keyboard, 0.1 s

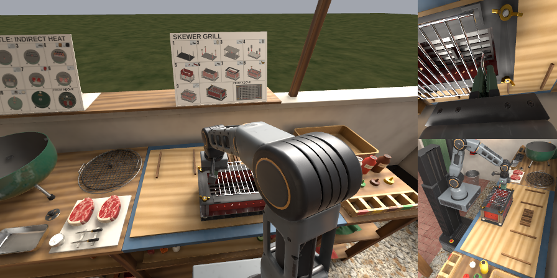R 18 523 421, 0 100 0, -99 0 -10, 4. Base. Camera 718, 0 63 77, 100 0 0

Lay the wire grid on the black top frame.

> f3 x4
